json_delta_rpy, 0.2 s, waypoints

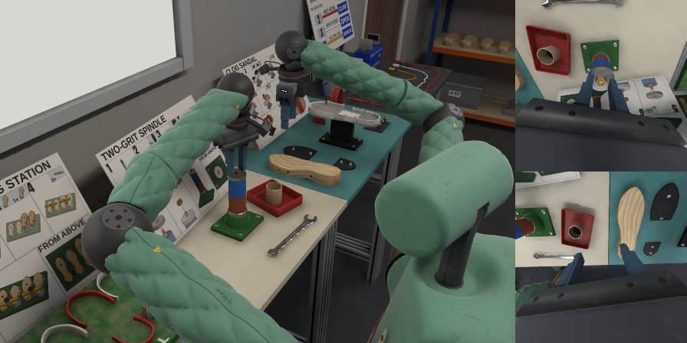R 498 -625 1077, 0 0 -100, 0 -100 0, 66. L 566 -389 1031, 0 0 -100, 49 87 0, 27. Camera 144 668 1681, 28 -82 -50, -94 -33 1

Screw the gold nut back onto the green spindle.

{"right": {"position": {"x": 0.0, "y": 0.1, "z": -0.1}}, "left": {"position": {"x": -0.5, "y": 0.4, "z": -0.6}, "rotation": {"roll": -0.4, "pitch": 0.0, "yaw": 27.0}}}
